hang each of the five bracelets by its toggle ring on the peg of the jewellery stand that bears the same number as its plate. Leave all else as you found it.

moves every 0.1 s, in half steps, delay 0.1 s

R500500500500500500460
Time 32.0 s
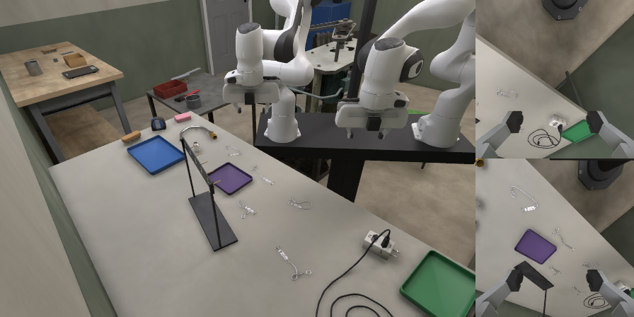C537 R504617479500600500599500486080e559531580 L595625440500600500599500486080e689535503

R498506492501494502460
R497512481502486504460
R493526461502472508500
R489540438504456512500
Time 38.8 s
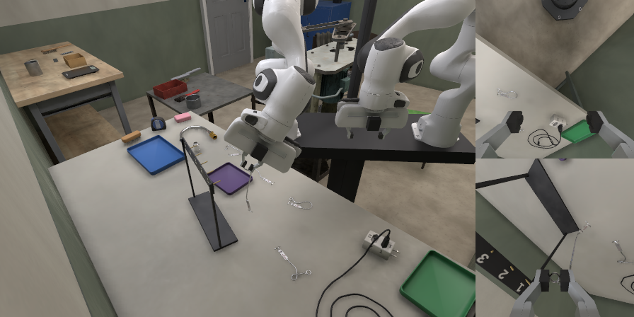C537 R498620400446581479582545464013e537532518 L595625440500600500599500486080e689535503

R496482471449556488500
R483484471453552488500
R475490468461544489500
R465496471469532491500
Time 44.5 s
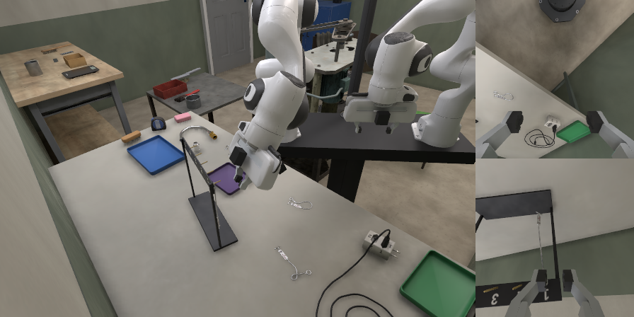C537 R497623381459587474534489407020e533540504 L604622444500600500599500486080e697530509

R560564458502524452500 L533490517
R563566457504524451500 L532490515
R562566459505526453500 L531490516
R561564458508526453500 L526492516
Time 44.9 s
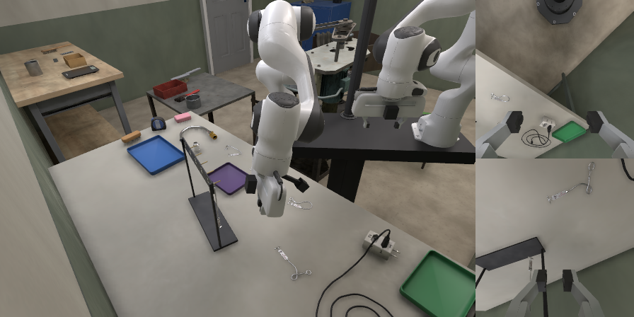C537 R510637372489598483510484402020e530551493 L611620448500600500599500486080e703528514

R563564457508524453500 L524492512
R560564458509522460500 L519494511
R559562461510520466500 L513494509
R556558460509516473500 L507498505
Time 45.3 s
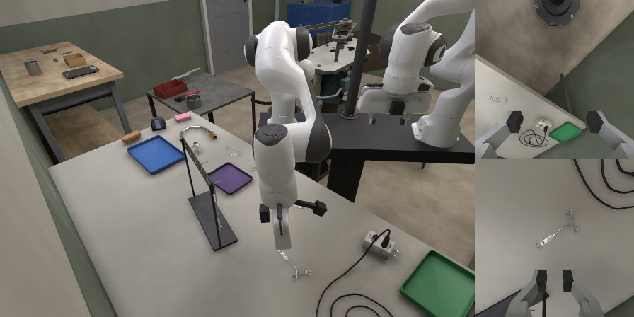C537 R524651363516598490488492401020e527567482 L615619451500600500599500486080e707526517

R551558463507512478500 L503500501
R548550467505508484500
R540542473503506489500
R528530479501504493500 L501500502
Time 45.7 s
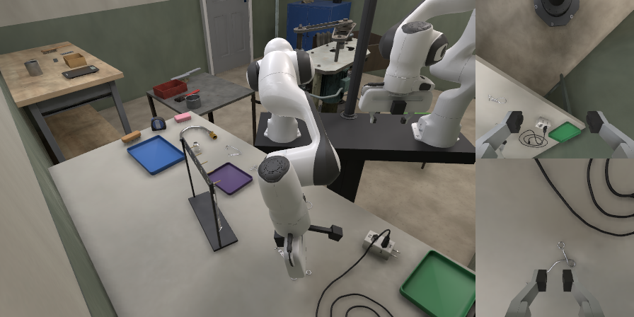C537 R535662356528596494480499402020e529583475 L616619451500600500599500486080e707526517

R516520487500502496500
R508508494
hold
hold
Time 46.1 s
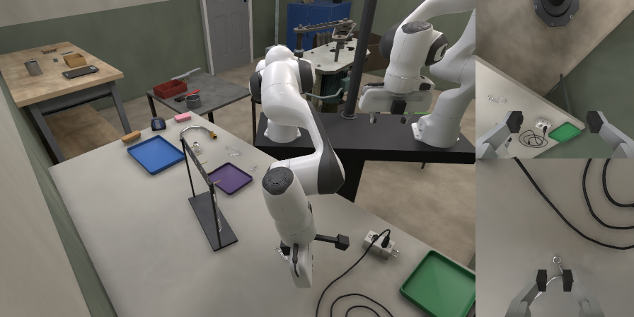C537 R537665354530595494479500402020e530587474 L616619451500600500599500486080e707526517

hold
hold
hold
R504518495500518500500
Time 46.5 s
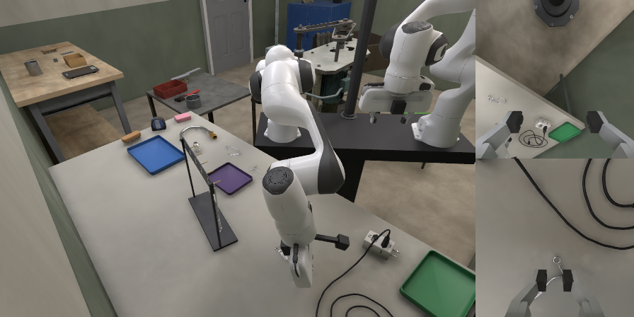C537 R537665354530595493479500402020e530587474 L616618451500600500599500486080e707526517

R509536491500534500500
R510540493502528499500
R504530494500518500500
R500518496
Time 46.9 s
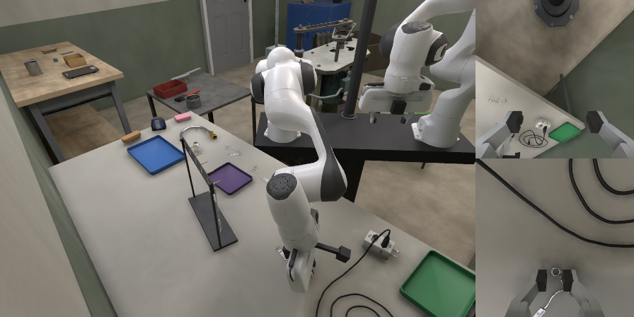C537 R538672352528595488460500408020e531589473 L616619451500600500599500486080e707526517

R503512501
R503506501
R500504500500500500495
hold
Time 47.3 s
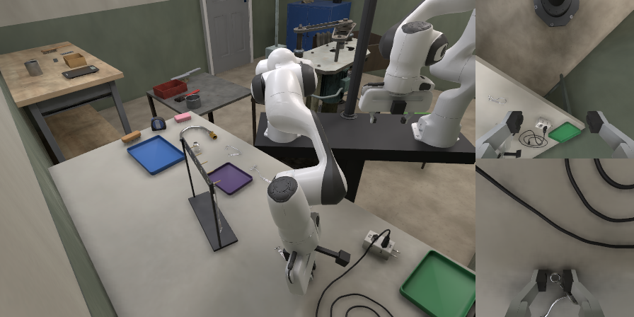C537 R539673352528595488459500409019e531590473 L616619451500600500599500486080e707526517

hold
hold
R500502500500500500497
hold
